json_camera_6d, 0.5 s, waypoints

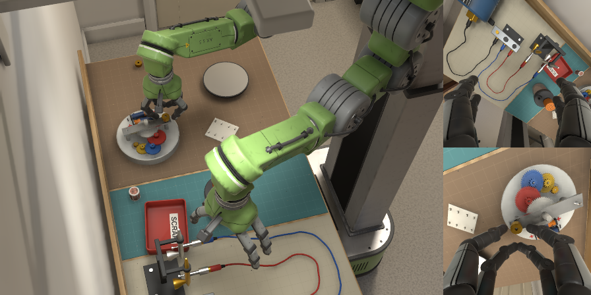R -144 -98 1584, -1 48 88, -100 -2 0, 30, tips 18 -23 147, 18 23 146, -18 6 147, -18 -5 147. L 16 166 1184, -1 55 83, -78 -53 34, 126, tips 18 74 147, 18 -74 147, -18 -74 147, -18 74 147. Base. Camera 1347, 1 -56 -83
{"right": {"position": [-0.144, -0.098, 1.584], "rotation": [-0.019, 0.875, -0.483, -1.000, -0.021, 0.003], "gripper": 0.030, "thumb": [0.018, -0.023, 0.147], "index": [0.018, 0.023, 0.146], "middle": [-0.018, 0.006, 0.147], "ring": [-0.018, -0.005, 0.147]}, "left": {"position": [0.016, 0.166, 1.184], "rotation": [-0.624, 0.647, -0.438, -0.782, -0.525, 0.336], "gripper": 0.126, "thumb": [0.018, 0.074, 0.147], "index": [0.018, -0.074, 0.147], "middle": [-0.018, -0.074, 0.147], "ring": [-0.018, 0.074, 0.147]}, "base": [0.000, 0.000, 0.000]}

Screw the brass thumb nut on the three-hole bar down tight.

{"right": {"position": [-0.159, -0.090, 1.579], "rotation": [0.883, 0.437, -0.173, -0.461, 0.734, -0.499], "gripper": 0.030, "thumb": [0.018, -0.022, 0.147], "index": [0.018, 0.023, 0.146], "middle": [-0.018, -0.013, 0.137], "ring": [-0.018, 0.014, 0.137]}, "left": {"position": [0.016, 0.166, 1.184], "rotation": [-0.624, 0.647, -0.438, -0.782, -0.525, 0.336], "gripper": 0.126, "thumb": [0.018, 0.074, 0.147], "index": [0.018, -0.074, 0.147], "middle": [-0.018, -0.074, 0.147], "ring": [-0.018, 0.074, 0.147]}, "base": [0.000, 0.000, 0.000]}
